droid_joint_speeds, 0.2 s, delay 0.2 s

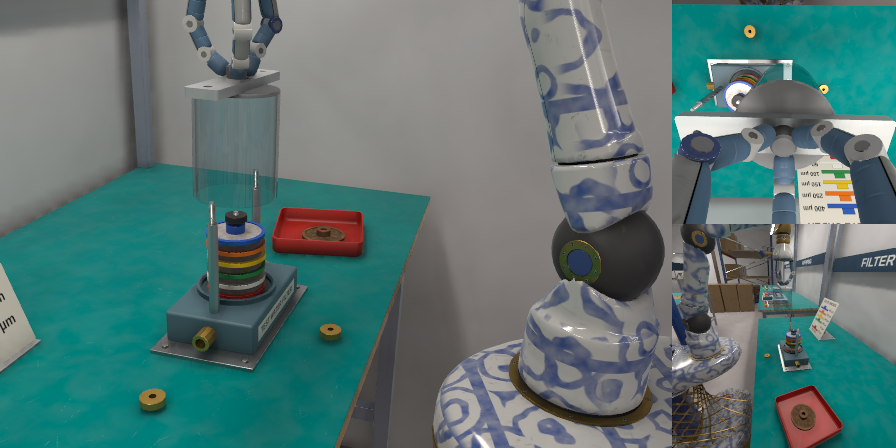R joints 53 18 58 67 -15 103 -44, 465 -88 370, 0 0 -100, 72 69 0, 16, tips 0 -16 145, 14 8 145, -13 8 144. Torso joints 421. Base. Camera 393 639 475, -6 -93 -36, -100 4 5

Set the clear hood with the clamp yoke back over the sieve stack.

[0.23, 0.18, -0.03, 0.13, -0.11, -0.25, -0.24, 0.99, 0.000, 0.000, 0.000, 0.000, 0.000, 0.000, 0.000, 0.000, 0.000, 0.002, 0.000, 0.000, 0.00]
